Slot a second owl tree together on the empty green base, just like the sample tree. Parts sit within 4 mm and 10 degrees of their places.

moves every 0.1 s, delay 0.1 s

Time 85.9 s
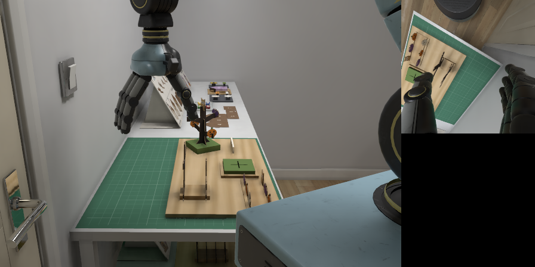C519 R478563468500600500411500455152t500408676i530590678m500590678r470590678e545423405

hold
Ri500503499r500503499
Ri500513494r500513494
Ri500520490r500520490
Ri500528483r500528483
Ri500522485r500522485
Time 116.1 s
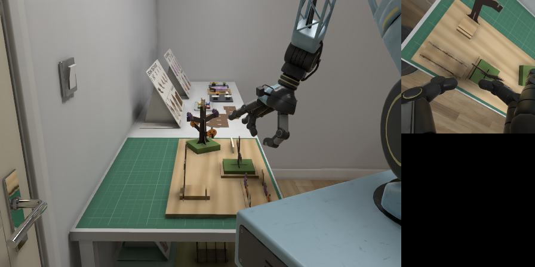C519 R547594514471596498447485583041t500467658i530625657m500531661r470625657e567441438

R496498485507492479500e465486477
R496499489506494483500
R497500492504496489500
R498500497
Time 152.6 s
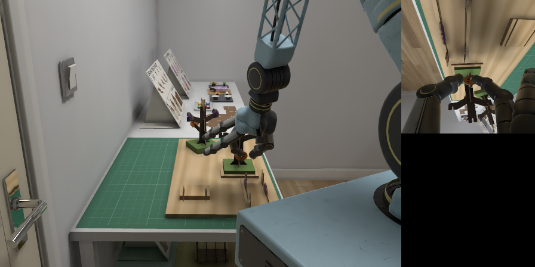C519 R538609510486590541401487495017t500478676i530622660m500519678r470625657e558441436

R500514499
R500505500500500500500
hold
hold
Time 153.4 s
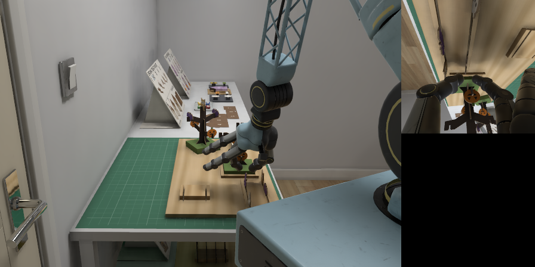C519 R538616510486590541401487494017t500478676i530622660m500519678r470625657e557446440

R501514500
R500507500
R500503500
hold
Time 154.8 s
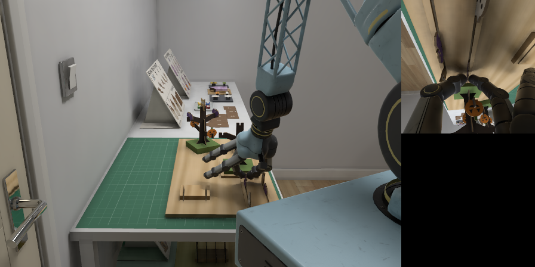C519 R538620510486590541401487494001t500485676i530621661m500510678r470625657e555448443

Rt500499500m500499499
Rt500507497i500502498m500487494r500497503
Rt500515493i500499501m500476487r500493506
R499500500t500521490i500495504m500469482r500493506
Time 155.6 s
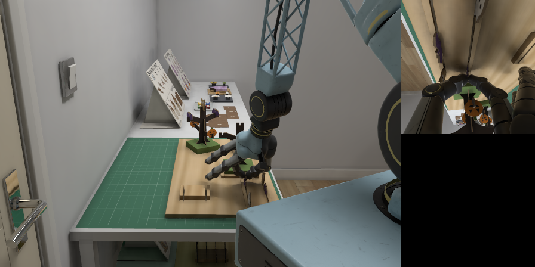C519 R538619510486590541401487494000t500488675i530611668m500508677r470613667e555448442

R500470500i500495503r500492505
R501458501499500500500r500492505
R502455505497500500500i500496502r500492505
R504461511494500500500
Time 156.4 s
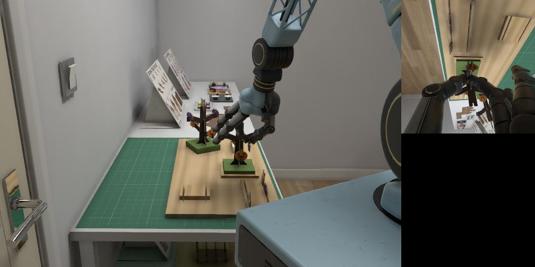C519 R541589519487596526401487496000t500488675i530600674m500508677r470599675e576434431

R512474535482500501500t500519490i500498501e523519522
R513479536481500501500
R512486535481500501500
R512496534482500500500
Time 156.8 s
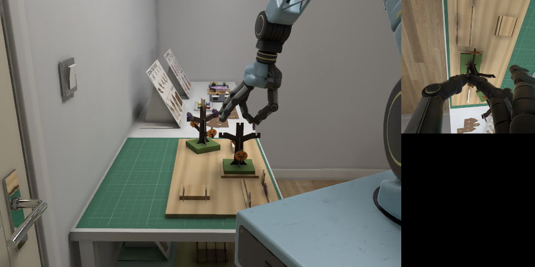C519 R546579535486599497401486500000t500488675i530598675m500508677r470598676e583445442

R512505532484500500500
R508514523488500500500
R504520511
R501517502
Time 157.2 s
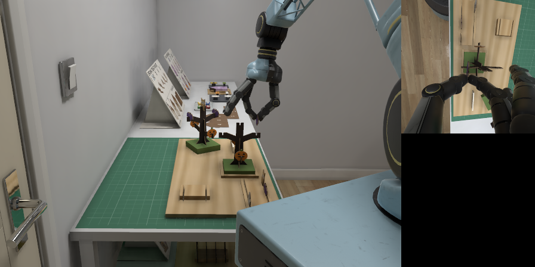C519 R549584542486598483401486502000t500488675i530598675m500508677r470598676e583461455

hold
hold
hold
hold
hold
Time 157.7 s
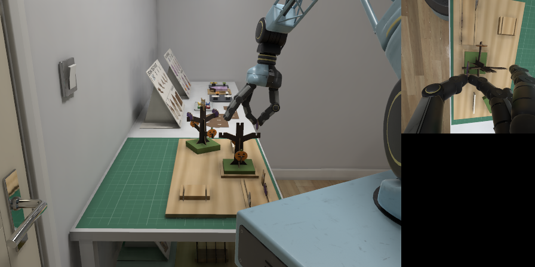C519 R549586542487598483401487502000t500488675i530598675m500508677r470597676e583461456

hold
R499503499500499498500
R497507498500498496500
R497509498
R499510499500500498500
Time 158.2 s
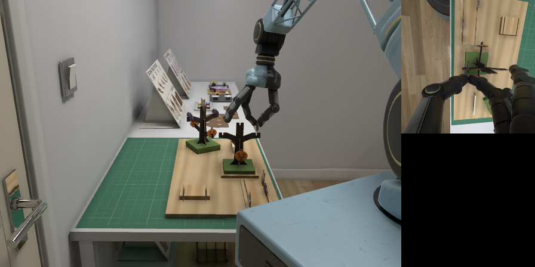C519 R548588542490598483400490500000t500488675i530598675m500508677r470597676e581462456

R502511500500500499500
R500510500
R500506500
hold
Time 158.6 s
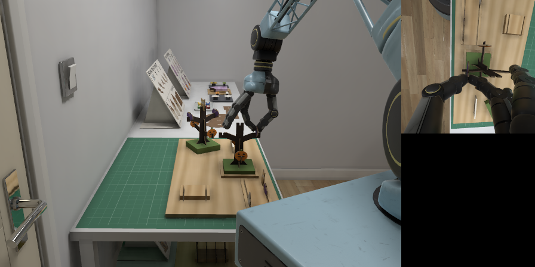C519 R549592542491598483400491500000t500488675i530598675m500508677r470597676e580464458

hold
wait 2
R500500500t500510496m500484493
Rt500501500m500499500
Rt500499500m500501500
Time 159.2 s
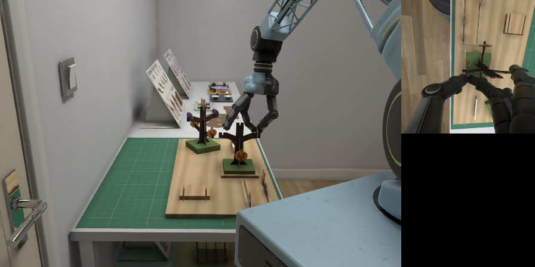C519 R549592542491598483400491500000t500487675i530598675m500509678r470597676e580464458

hold
Rt500499499m500500499
Rt500499499m500500499
Rt500495499i500502499m500504499r500502499
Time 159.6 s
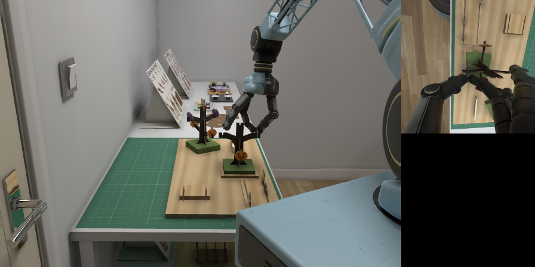C519 R549592542491598483400491500002t500485675i530598675m500510677r470598676e580464458

Rt500491500i500514492m500509500r500514492
Rt500492501i500516490r500517490
R500498500t500496501i500515490r500516490
R500489500i500513490r500512491
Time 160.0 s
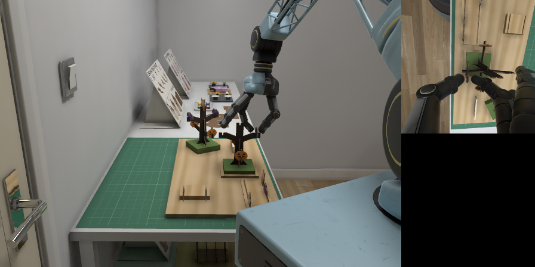C519 R549592542491598483400491500017t500478675i530614666m500519678r470615665e580464457

R500478499i500511491r500509493
R500471493502500500500i500508493
R500472485504500500500i500505496r500505496
R501483473507500501500r500505496
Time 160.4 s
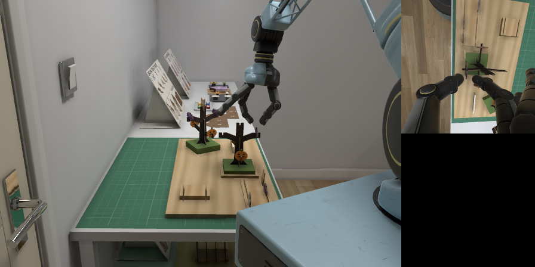C519 R549581538491599488400491499018t500478675i530624657m500519678r470622660e581455451

R502496462509501501500
R502505456511501501500
R501511453512500501500r500502498
R501517451513500501500
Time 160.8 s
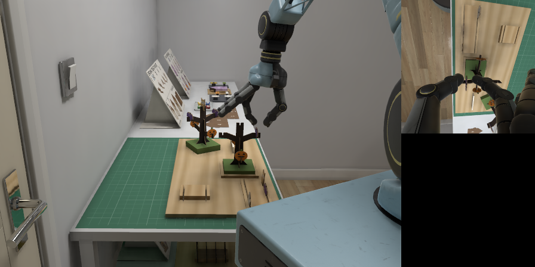C519 R550583521489599502401489499018t500478675i530625657m500519678r470623659e583439436

R502522451513500501500r500503497
R502527451513500501500
R502532454512500501500
R502537459511500501500
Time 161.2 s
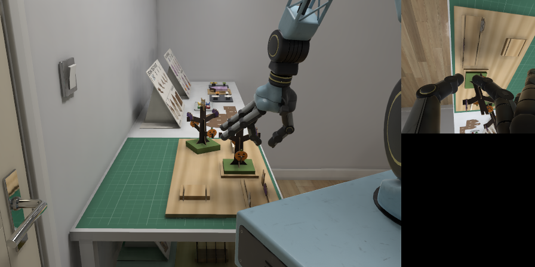C519 R551594501487597521401488497018t500478675i530625657m500519678r470622659e582431426

R501543467508500501500
R501543477506500501500
R501536488
R500525496
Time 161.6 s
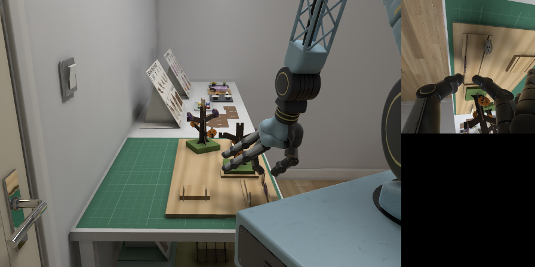C519 R552613490486594530401486496018t500478675i530625657m500519678r470622659e576437434

R500512500
hold
hold
R500500500
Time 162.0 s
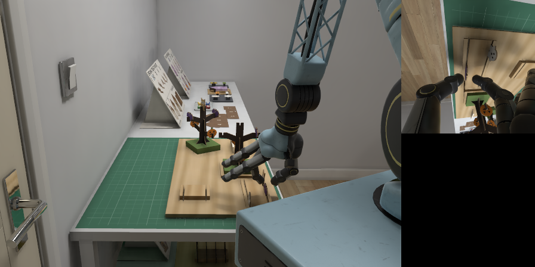C519 R552615491486594530401487496018t500478675i530625657m500519678r470622659e575439436

hold
hold
hold
R500507499t500501500m500498500r500502498
R499514499t500504500m500496500
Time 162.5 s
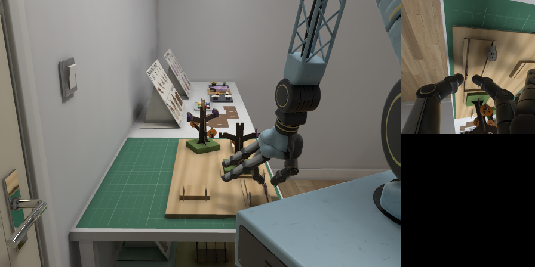C519 R552616490486594530401487496017t500478675i530625657m500519678r470622659e574440437

R499515500
R500511500501501500500t500504500m500496500r500503497
R501507499t500504500m500496500
R500505499t500504500m500496500
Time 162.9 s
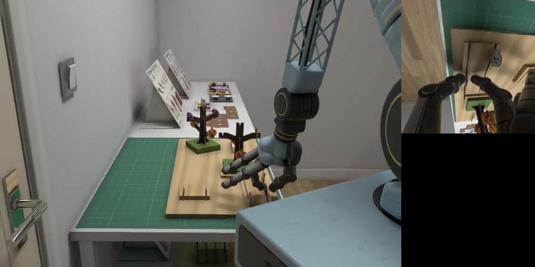C519 R551621490486594531401487496008t500483675i530625657m500514678r470621660e573444441

Rt500504500m500496500
Rt500504500m500496500
Rt500504500m500496500
R500498500t500504500m500496500
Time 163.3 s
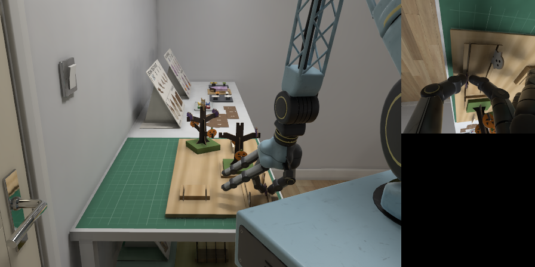C519 R551622490486594531401487496001t500486675i530625657m500511678r470621660e572444442

R500489501t500503498i500499501m500494497r500503497
R498476503t500510495i500496504m500482491r500500499
R493464511t500518490i500493506m500471483r500496503
R487457520t500519490i500491507m500470483r500494505
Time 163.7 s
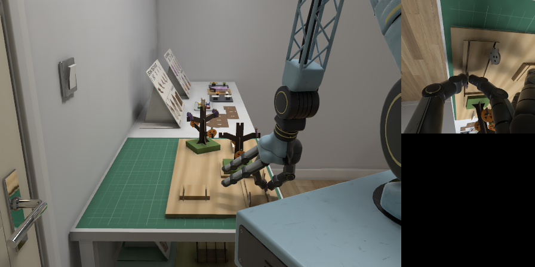C519 R550612492486594531401487496000t500488675i530621661m500508677r470617664e573438435

R481456528t500519490i500491507r500495504
R478459532t500519491i500494505r500496503
R476464536i500497502
R474468539r500497502e488497495
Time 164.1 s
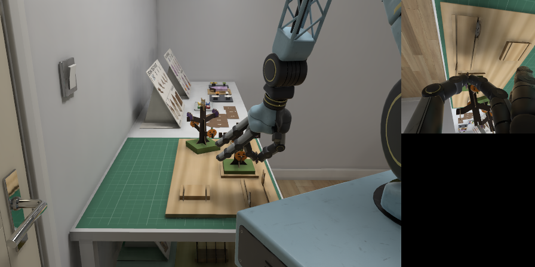C519 R542597504486594531401487496000t500489674i530610669m500508677r470611668e572431427

R473472541i500498501
R471475542i500497502r500498501
R471481543i500496502
R472488542i500496502r500498501
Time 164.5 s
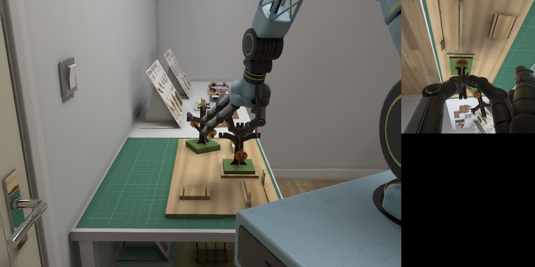C519 R528584523486594531401487496000t500489674i530606671m500508677r470608670e566434429

R479500532r500496502
R488509519i500496502r500495503
R495509508i500495502r500495502
Rr500496502
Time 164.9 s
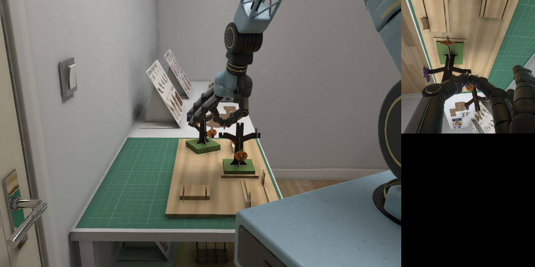C519 R522586533486594530401487497000t500489674i530602673m500508677r470604672e562439435

Ri500496502r500496502
Ri500495502r500495502
hold
hold
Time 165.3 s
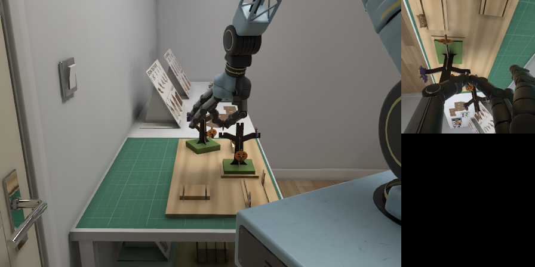C519 R522586533486594531401487496000t500489674i530596676m500508677r470598675e562439435

Rr500498501
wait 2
R500504500501500499500
R499507500502500498500
R499509500
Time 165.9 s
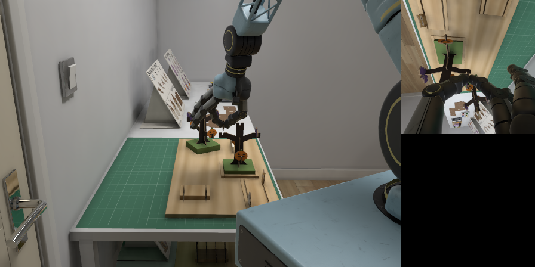C519 R522587533487594532401488496000t500489674i530594676m500508677r470595676e560440435

R500509500
R501509500
R500508500
R499505500
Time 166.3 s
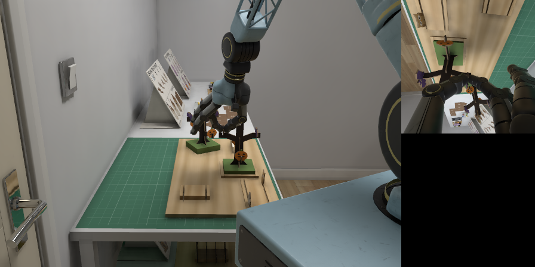C519 R522591533488594533401488496000t500489674i530594676m500508677r470595676e559442437

R500502500
hold
hold
hold
R500500500t500509496m500484493
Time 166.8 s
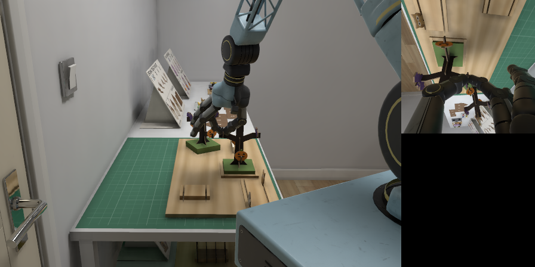C519 R522592533488594533401488496000t500488675i530594676m500509677r470595676e558442437

Rt500499500m500499500
R500501500m500501500
hold
R500500500t500500499m500500499
Rt500499499m500500499
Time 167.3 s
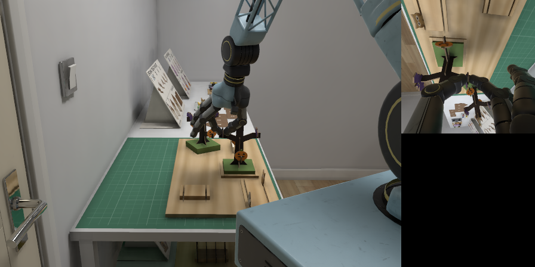C519 R522592533488594533401488496001t500487675i530594676m500511677r470595676e558442437

Rt500495500i500502499m500505500r500502499
Rt500491501i500515492m500509500r500515492
Ri500517491r500519489
R500498500t500496501i500517490m500504501r500519488
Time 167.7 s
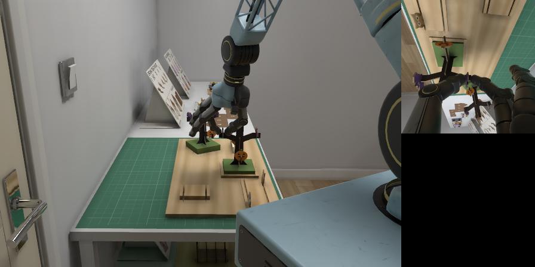C519 R522592533488594533401488496014t500480675i530605671m500518677r470606670e558442437

R500489500i500515490r500516489
R501478499i500513490r500512491
R506471495i500510492
R513473490r500503497
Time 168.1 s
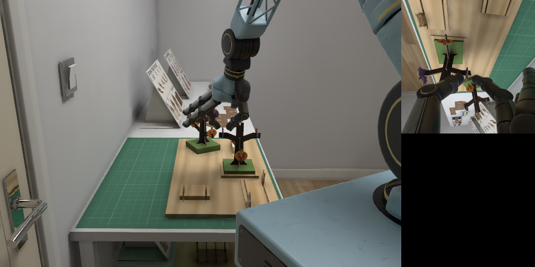C519 R522584532488594533401488496017t500479676i530622659m500519678r470623659e560438433

R523489481501500500500
R532507474r500502498
R535522472501500501500i500501499r500504496
R534530473501499501500
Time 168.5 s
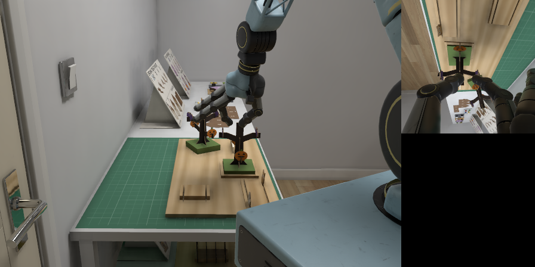C519 R535585523487593535401488496017t500479676i530624657m500519678r470622660e568433428

R531535475501499500500
R529538477501500500500
R526541479501500500500
R522540482501500500500
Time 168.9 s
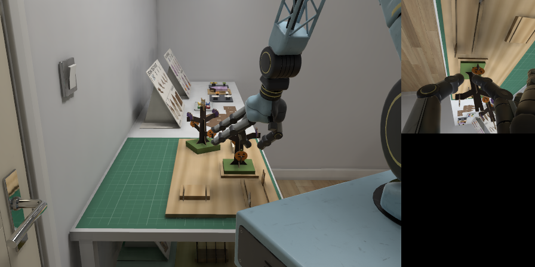C519 R547601513486592536401487495017t500479676i530625657m500519678r470622660e574437433

R515533488
R507524494
R503513497
R501505499500500500500
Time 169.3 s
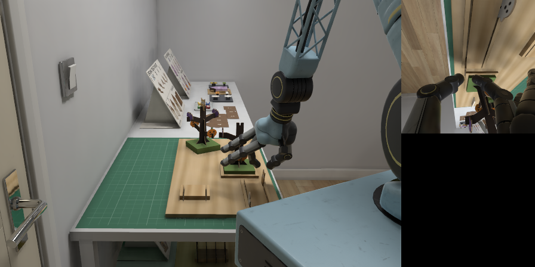C519 R552612510486592537401487495017t500479676i530625657m500519678r470622660e575442440

R500500500
hold
hold
R502505499500500504500t500503500m500496500r500503497
R503511499500500508500t500505500m500495500
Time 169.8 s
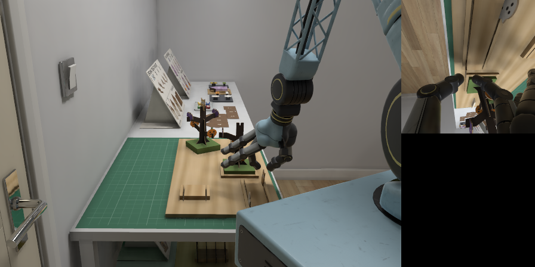C519 R551613509485592537401486495016t500479676i530625657m500518678r470622660e578443441

R505513500501500508500m500494500
R502512500t500505500m500494500
R499510499500500502500t500505500m500494500
R500508499t500505500m500494500
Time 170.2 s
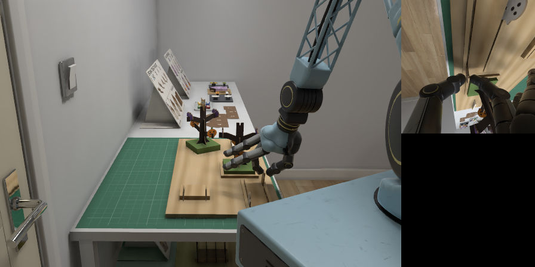C519 R552618509478590537402479495005t500484676i530625657m500512678r470621660e589448445

R501504500t500505500
R500501500t500502499m500495498
Rt500509495i500495504m500483491r500501499
Rt500516491i500493506m500471483r500497502
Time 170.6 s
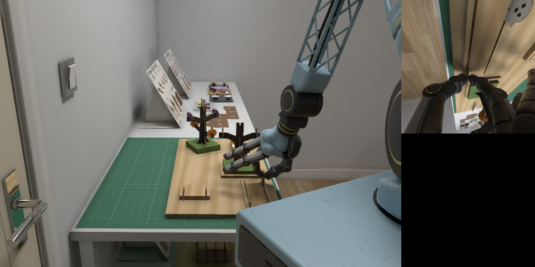C519 R553619509478590537403478495000t500487676i530624657m500509678r470621661e589449446

R500496500t500520490i500493506m500468481r500494505
R500487500i500492506r500493505
R500475500i500492506r500495504
R499463502i500492505r500496503
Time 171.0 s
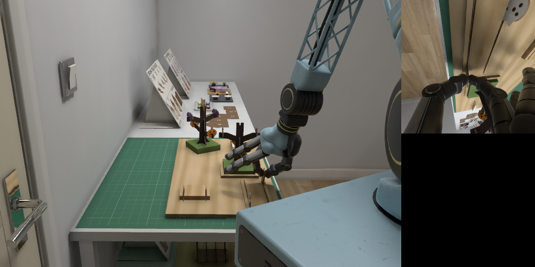C519 R553614509478590537403478495000t500488675i530614665m500508678r470612668e590445442

R496455507500500499500i500492505r500494504
R491452513i500492505r500497502
R488454518500500498500i500492505
R487456522i500492505r500499501
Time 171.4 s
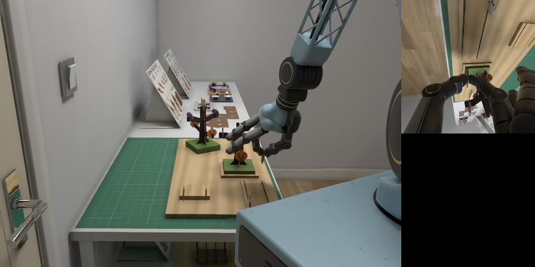C519 R549594514480591537402480495000t500488675i530605671m500508678r470608671e589434430

R484458526500500498500i500491504
R482461529500500497500
R479465531500500497500i500495502r500501499
R478472533500500497500
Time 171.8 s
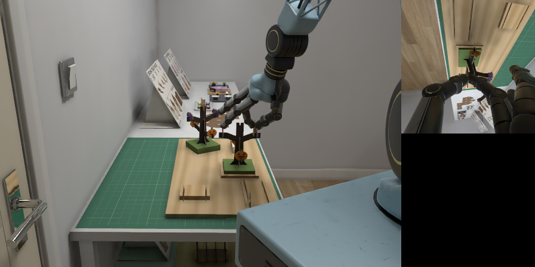C519 R541577526483591537401484495000t500488675i530596675m500508678r470606671e583431426

R482482531500500497500
R487498522r500497502
R492508511
R498507504
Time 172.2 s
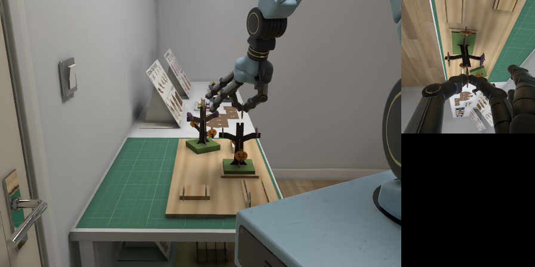C519 R536574535485592537401486495000t500488675i530595676m500508678r470607671e577434430

hold
Rr500500499
hold
Rr500499500
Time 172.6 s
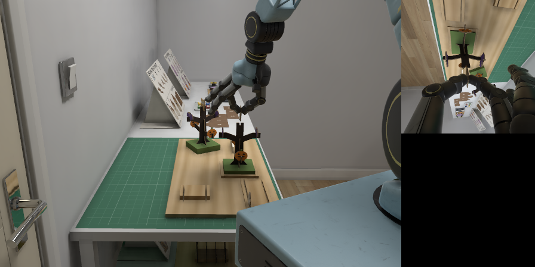C519 R535575536485592537401486495000t500488675i530595676m500508678r470603673e577434430

Rr500495502
Rr500493503
hold
Rr500495502
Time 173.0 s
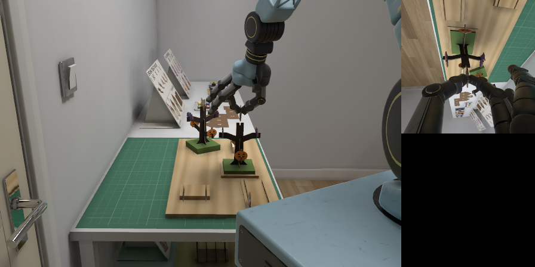C519 R535575536485592537401486495000t500488675i530595676m500508678r470598674e577434430

hold
R499501500500500499500
R499503500499500497500
R499506500499500497500
R500508500
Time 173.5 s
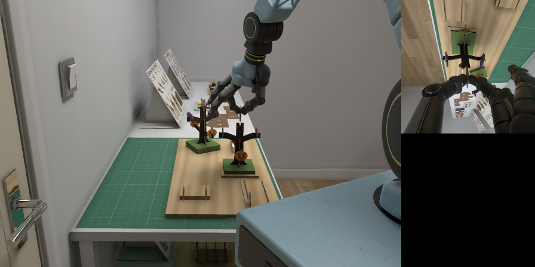C519 R535577536488592536401489495000t500488675i530595676m500508678r470595676e574434431

R500509499500500499500
R500509499
R500508500
hold
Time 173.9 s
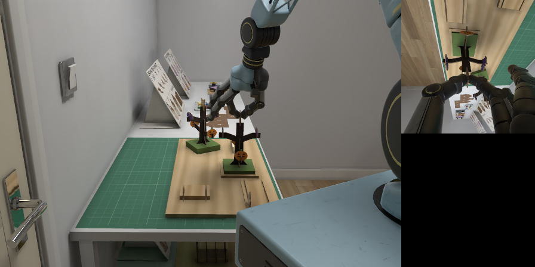C519 R535580536489592536401490495000t500488675i530595676m500508678r470595676e572436432

R500501500
hold
hold
hold
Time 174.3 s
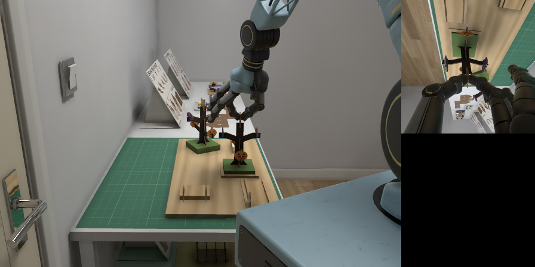C519 R535581536489592536401490495000t500488675i530595676m500508678r470595676e572436433

hold
Rt500511495m500480490
R500501500t500502499m500496499
Rt500499500m500501500
hold
Rt500499499m500500499
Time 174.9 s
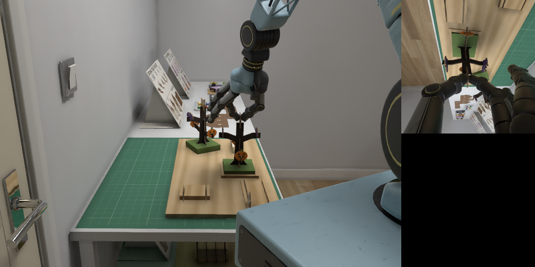C519 R535581536489592536401490495000t500487675i530595676m500510678r470595676e572436433

Rm500500499
Rt500496500m500503500
Rt500491501i500513493m500510500r500513493
Rt500487501i500520489m500513500r500520489
